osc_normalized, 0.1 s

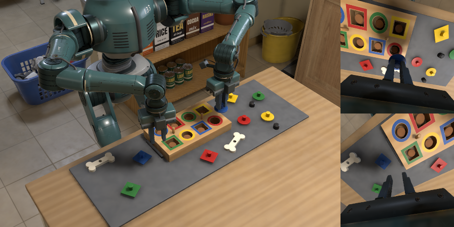R 507 -158 120, 0 0 -100, 29 96 0, 27. L 498 116 123, 0 0 -100, 1 100 0, 15. Base. Camera 1353 -683 1073, -63 43 -65, 57 82 -2

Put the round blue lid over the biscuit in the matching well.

[0.050, -0.136, -0.011, 0.000, 0.000, 0.038, 0.51, -0.057, -0.136, 0.000, 0.000, 0.000, 0.000, 0.87, 0.000, 0.000, 0.000]
